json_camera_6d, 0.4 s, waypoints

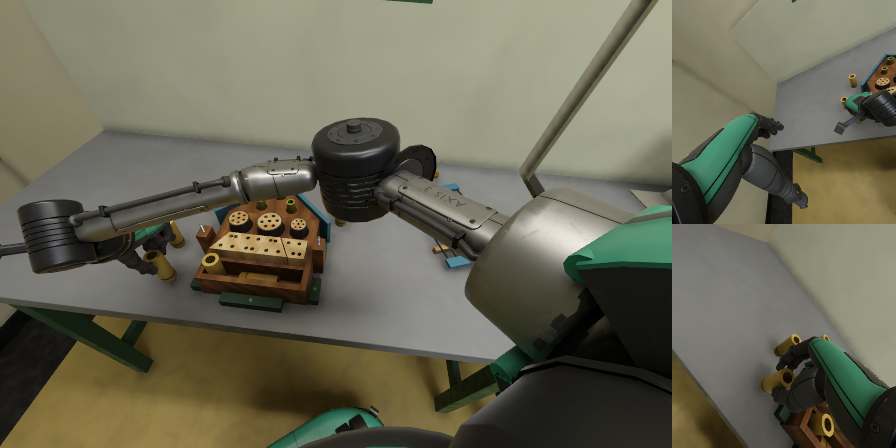R -337 67 497, -2 66 75, -24 -74 64, 24, tips 15 28 125, 24 67 125, 6 68 125, -10 43 57, -21 41 52. L -469 -8 124, -4 67 74, 31 72 -62, 96, tips 15 12 123, 21 -106 124, 4 -106 125, -13 -107 122, -28 -104 102. Base. Head -28 43. Camera 504, 5 -67 -74
{"right": {"position": [-0.337, 0.067, 0.497], "rotation": [-0.971, 0.167, -0.168, -0.237, -0.735, 0.635], "gripper": 0.024, "thumb": [0.015, 0.028, 0.125], "index": [0.024, 0.067, 0.125], "middle": [0.006, 0.068, 0.125], "ring": [-0.010, 0.043, 0.057], "little": [-0.021, 0.041, 0.052]}, "left": {"position": [-0.469, -0.008, 0.124], "rotation": [0.948, -0.206, 0.242, 0.315, 0.715, -0.624], "gripper": 0.096, "thumb": [0.015, 0.012, 0.123], "index": [0.021, -0.106, 0.124], "middle": [0.004, -0.106, 0.125], "ring": [-0.013, -0.107, 0.122], "little": [-0.028, -0.104, 0.102]}, "base": [0.000, 0.000, 0.000], "head": [-0.486, 0.750]}

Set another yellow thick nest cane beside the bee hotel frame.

{"right": {"position": [-0.337, 0.073, 0.505], "rotation": [-0.971, 0.160, -0.175, -0.236, -0.737, 0.633], "gripper": 0.008, "thumb": [0.015, 0.037, 0.122], "index": [0.023, 0.063, 0.125], "middle": [0.006, 0.062, 0.123], "ring": [-0.011, 0.043, 0.056], "little": [-0.021, 0.042, 0.052]}, "left": {"position": [-0.469, -0.008, 0.124], "rotation": [0.948, -0.206, 0.242, 0.315, 0.715, -0.624], "gripper": 0.096, "thumb": [0.015, 0.012, 0.123], "index": [0.021, -0.106, 0.124], "middle": [0.004, -0.106, 0.125], "ring": [-0.013, -0.107, 0.122], "little": [-0.028, -0.104, 0.102]}, "base": [0.000, 0.000, 0.000], "head": [-0.486, 0.750]}
